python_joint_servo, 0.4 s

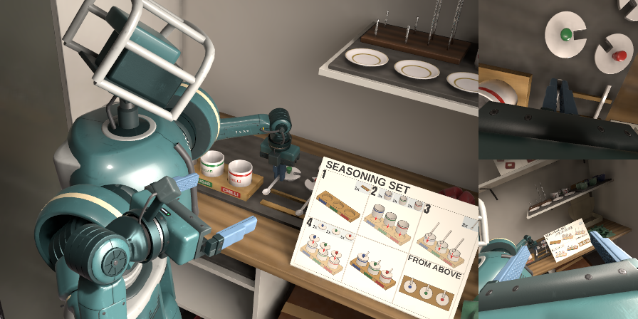R joints 48 48 31 132 -62 89 19, 278 -225 569, 45 88 -15, 88 -47 -11, 110. L joints -34 42 45 103 -134 93 55, 221 600 62, 4 15 -99, 97 -23 1, 7. Torso joints 502. Base. Camera 476 -875 1089, -21 81 -55, 96 28 4
right.servo_j([0.845, 0.836, 0.540, 2.310, -1.075, 1.558, 0.336])
right.gripper.move(0.110)
left.servo_j([-0.597, 0.741, 0.784, 1.806, -2.339, 1.616, 0.967])
left.gripper.move(0.007)
torso.move(0.502)
base.move(0.000, 0.000, 0.000)

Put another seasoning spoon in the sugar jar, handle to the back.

left.servo_j([-0.808, 0.617, 1.113, 2.103, -2.375, 1.680, 0.911])
left.gripper.move(0.000)
